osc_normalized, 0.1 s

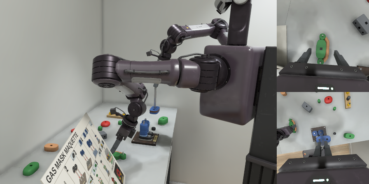R 465 -50 304, 23 10 -97, 43 -90 1, 9. L 451 249 57, 38 25 -89, 55 -84 0, 78. Base. Camera -264 904 536, 65 -73 -22, -74 -67 3

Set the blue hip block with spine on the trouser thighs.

[-0.047, 0.053, -0.002, -0.003, 0.001, 0.044, 1.00, 0.000, 0.000, 0.000, 0.000, 0.000, 0.000, -0.42, 0.000, 0.000, 0.000]
